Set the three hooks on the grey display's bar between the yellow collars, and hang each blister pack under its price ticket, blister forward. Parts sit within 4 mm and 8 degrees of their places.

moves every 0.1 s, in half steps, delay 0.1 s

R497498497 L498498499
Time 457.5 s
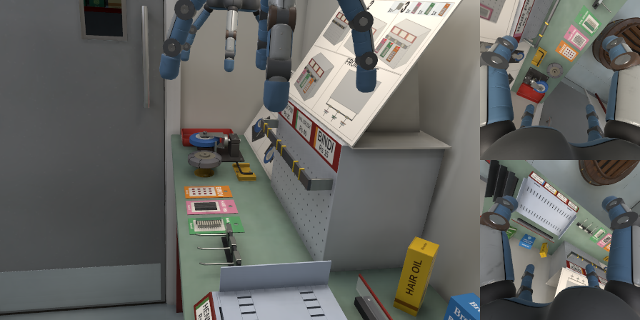C522 R507522364500600500501500600195t500390679i609500679m500609679r391500679e456464273 L495537501500600500499500400195t500610679i610500679m500390679r390500679e400481544

Rt500506500i494500500m500494500r506500500
R498496499t500512500i489500500m500489500r511500500
Rt500511500i489500500m500489500r511500500
R497496497t500509500i489500500m500489500r511500500
Rt500506500i489500500m500489500r511500500
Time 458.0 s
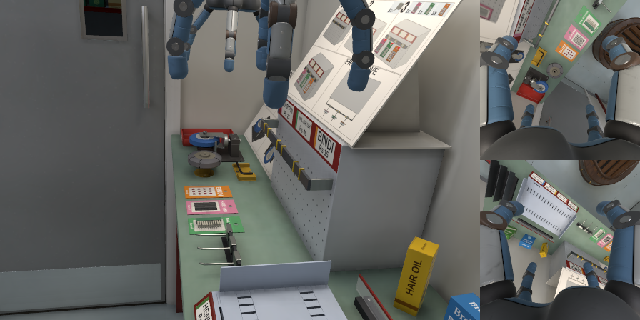C522 R507521364500600500501500600176t500402679i598500679m500598679r402500679e456464273 L495537501500600500499500400195t500610679i610500679m500390679r390500679e400481544

Rt500505500i489500500m500489500r511500500
Rt500505500i489500500m500489500r511500500
Rt500507500i489500500m500489500r511500500
Rt500508500i489500500m500489500r511500500
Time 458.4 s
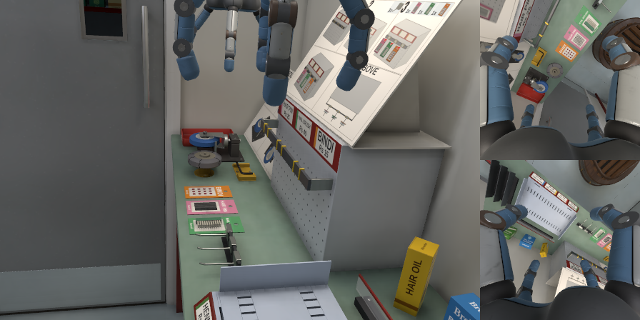C522 R507521364500600500501500600155t500410679i585500679m500585679r415500679e456464273 L495537501500600500499500400195t500610679i610500679m500390679r390500679e400481544

R495498497t500508500i489500500m500489500r511500500
Rt500508500i489500500m500489500r511500500
R495498497t500509500i489500500m500489500r511500500
Rt500509500i488500500m500488500r512500500
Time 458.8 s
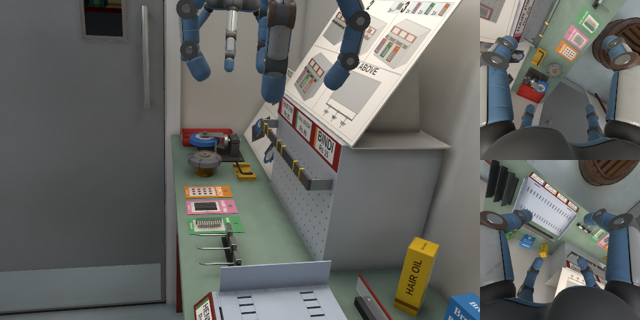C522 R506521363500600500501500600132t500420679i571500679m500571679r429500679e456464272 L495537501500600500499500400195t500610679i610500679m500390679r390500679e400481544

Rt500509500i488500500m500488500r512500500
Rt500509500i488500500m500488500r512500500
Rt500511500i487500500m500487500r513500500
R497498497t500512500i487500500m500487500r513500500
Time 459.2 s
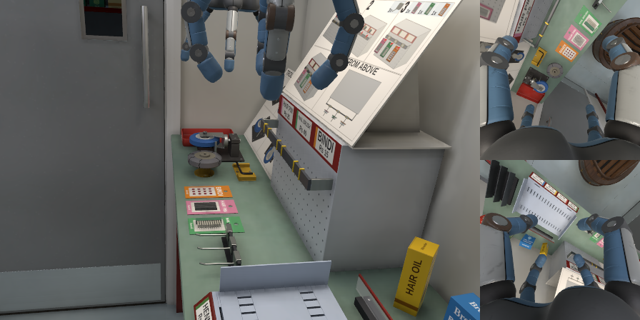C522 R506521363500600500501500600106t500432679i557500679m500557679r443500679e456463272 L495537501500600500499500400195t500610679i610500679m500390679r390500679e400481544

Rt500512500i487500500m500487500r513500500 B499504500
Rt500513500i487500500m500487500r513500500 B498513500
Rt500513499i487500499m500487499r513500499 B496526500
Rt500513499i487500499m500487499r513500499 B493537500
